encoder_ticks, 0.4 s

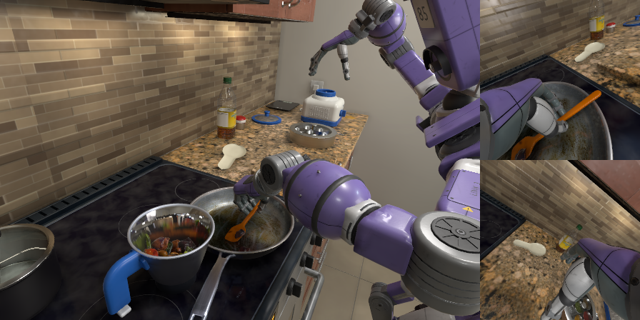R joints 153 43 -77 111 -88 105 -107, 439 -129 1257, 0 0 -100, 99 -10 0, 96, tips 15 -12 123, 21 106 124, 4 106 125, -13 107 122. L joints 70 81 -45 114 86 -48 23, 486 280 960, -4 -30 -95, -98 22 -3, 8, tips 15 -36 124, 21 -60 125, 4 -59 125, -13 -56 122. Torso joints 414. Camera 240 857 1389, 42 -80 -43, -88 -48 4
3793,2538,1169,3316,1050,3242,830,96,15,-12,123,21,106,124,4,106,125,-13,107,122,2844,2967,1533,3347,3024,1497,2305,8,15,-36,124,21,-60,125,4,-59,125,-13,-56,122,414

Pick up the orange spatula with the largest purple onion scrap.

3793,2538,1169,3316,1051,3242,830,96,15,-12,123,21,106,124,4,106,125,-13,107,122,2930,2909,1543,3377,2919,1306,2364,0,16,-44,122,21,-56,123,4,-57,124,-13,-54,121,414
